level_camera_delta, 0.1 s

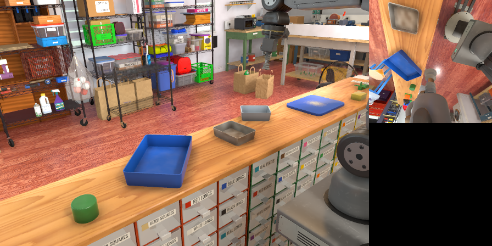R 241 203 869, -13 99 -5, 89 10 -45, 40. Camera 510, -2 39 92, 100 4 0

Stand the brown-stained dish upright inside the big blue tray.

hold
